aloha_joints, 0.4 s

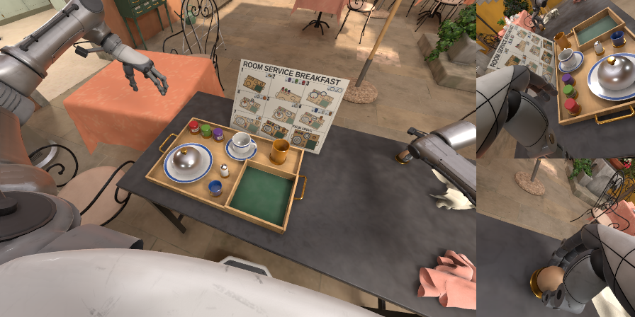R joints 37 56 -44 73 35 -57 61, 732 -544 856, 0 0 -100, 86 -52 0, 34, tips 14 23 134, 25 73 135, 7 73 135, -11 47 61. L joints 50 72 -33 74 115 -89 -69, 629 491 1052, 0 0 -100, -16 99 0, 95, tips 10 5 134, 26 -106 136, 6 -107 135, -11 -44 71. Torso joints 770. Base. Head 14 54. Camera 127 18 1458, 56 14 -82, 25 -97 0
[0.872, 1.263, -0.575, 1.296, 2.008, -1.558, -1.201, 0.92, 0.010, 0.005, 0.134, 0.026, -0.106, 0.136, 0.006, -0.107, 0.135, -0.011, -0.044, 0.071, 0.643, 0.977, -0.760, 1.282, 0.616, -0.998, 1.066, 0.33, 0.014, 0.023, 0.134, 0.025, 0.073, 0.135, 0.007, 0.073, 0.135, -0.011, 0.047, 0.061, 0.770, 0.000, 0.000, 0.000, 0.251, 0.949]

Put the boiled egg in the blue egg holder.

[0.872, 1.263, -0.575, 1.296, 2.008, -1.557, -1.201, 0.92, 0.009, 0.005, 0.134, 0.025, -0.107, 0.135, 0.006, -0.107, 0.135, -0.011, -0.044, 0.071, 0.649, 0.995, -0.750, 1.312, 0.629, -1.026, 1.063, 0.18, 0.014, 0.031, 0.132, 0.025, 0.069, 0.135, 0.007, 0.069, 0.134, -0.011, 0.047, 0.061, 0.770, 0.000, 0.000, 0.000, 0.250, 0.949]
